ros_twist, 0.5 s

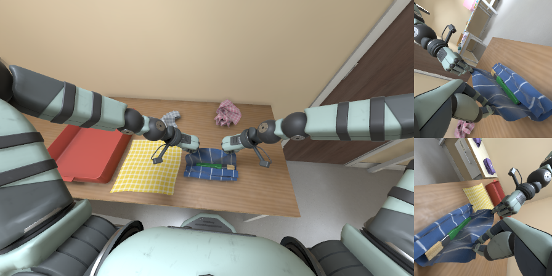R 405 -56 148, 21 1 -98, -3 100 0, 0, tips 13 32 105, 15 42 105, 5 38 52, -8 36 47. L 402 91 140, 20 0 -98, -10 99 -2, 0, tips 14 -30 105, 15 -42 105, 5 -38 53, -9 -37 47. Base. Head 5 55. Camera 126 6 640, 57 5 -82, 9 -100 0

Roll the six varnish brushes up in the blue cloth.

right_twist: {linear: {x: -0.009, y: -0.001, z: 0.007}, angular: {x: 0.00, y: 0.00, z: 0.00}}
right_gripper: {position: 0.000}
right_thumb: {thumb_x: 0.000, thumb_y: 0.000, thumb_z: 0.000}
right_index: {index_x: 0.000, index_y: 0.000, index_z: 0.000}
right_middle: {middle_x: 0.000, middle_y: 0.000, middle_z: 0.000}
right_ring: {ring_x: 0.000, ring_y: 0.000, ring_z: 0.000}
left_twist: {linear: {x: -0.007, y: -0.001, z: 0.007}, angular: {x: 0.00, y: 0.00, z: 0.00}}
left_gripper: {position: 0.000}
left_thumb: {thumb_x: 0.000, thumb_y: 0.000, thumb_z: 0.000}
left_index: {index_x: 0.000, index_y: 0.000, index_z: 0.000}
left_middle: {middle_x: 0.000, middle_y: 0.000, middle_z: 0.000}
left_ring: {ring_x: 0.000, ring_y: 0.000, ring_z: 0.000}
cmd_vel: {linear: {x: 0.000, y: 0.000}, angular: {z: 0.000}}
head: {pan: 0.00, tilt: 0.00}
